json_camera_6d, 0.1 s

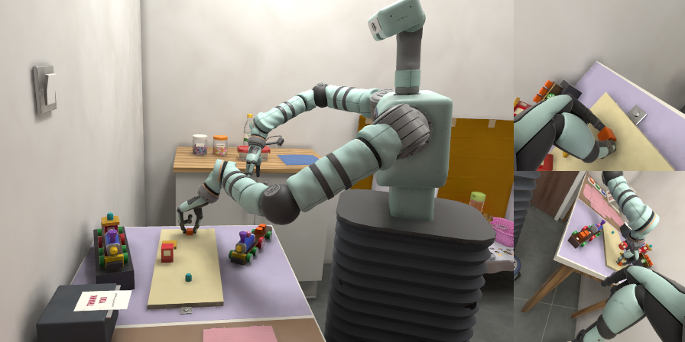R -14 27 1392, -5 96 29, -37 25 -89, 61, tips 13 -11 103, 13 89 104, 6 36 62. L -199 173 1153, -6 96 27, 99 1 16, 8, tips 13 -24 104, 13 -51 106, 6 -37 54. Base. Camera 517, 5 -96 -27
{"right": {"position": [-0.014, 0.027, 1.392], "rotation": [0.928, 0.149, -0.341, -0.369, 0.252, -0.895], "gripper": 0.061, "thumb": [0.013, -0.011, 0.103], "index": [0.013, 0.089, 0.104], "middle": [0.006, 0.036, 0.062]}, "left": {"position": [-0.199, 0.173, 1.153], "rotation": [-0.151, -0.276, 0.949, 0.987, 0.011, 0.161], "gripper": 0.008, "thumb": [0.013, -0.024, 0.104], "index": [0.013, -0.051, 0.106], "middle": [0.006, -0.037, 0.054]}, "base": [0.000, 0.000, 0.000]}

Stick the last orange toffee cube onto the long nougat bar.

{"right": {"position": [-0.015, 0.027, 1.392], "rotation": [0.928, 0.149, -0.341, -0.369, 0.251, -0.895], "gripper": 0.061, "thumb": [0.013, -0.011, 0.103], "index": [0.013, 0.088, 0.104], "middle": [0.006, 0.037, 0.061]}, "left": {"position": [-0.203, 0.171, 1.152], "rotation": [-0.151, -0.276, 0.949, 0.987, 0.012, 0.160], "gripper": 0.000, "thumb": [0.013, -0.031, 0.103], "index": [0.014, -0.044, 0.104], "middle": [0.006, -0.037, 0.054]}, "base": [0.000, 0.000, 0.000]}
